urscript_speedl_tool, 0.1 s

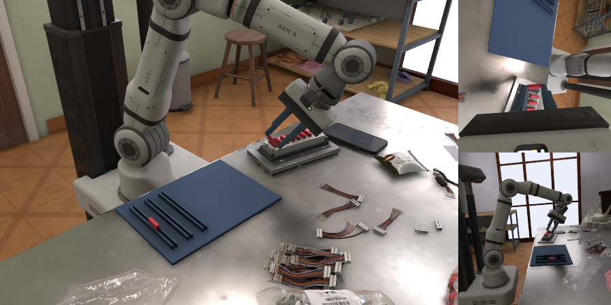R 106 437 776, -57 81 16, -69 -58 43, 27. Camera 1271, 1 52 85, 100 -1 0

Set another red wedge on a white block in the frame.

speedl(in_tool([-0.221, -0.016, -0.117, 0.44, 0.84, 1.21]), a=5)
rq_move(255)
